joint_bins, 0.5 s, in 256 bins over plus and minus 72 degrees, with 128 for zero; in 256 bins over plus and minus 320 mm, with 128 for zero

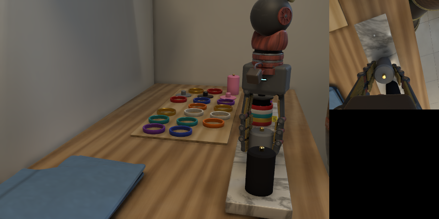R joints -36 16 41 100 0 23 146, 422 284 86, 1 0 -100, -94 35 0, 52. Torso joints 314. Base. Camera 506 1030 372, 17 -95 -27, -98 -18 -1

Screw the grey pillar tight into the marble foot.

128 128 128 128 129 129 127 128 128 128 128 128
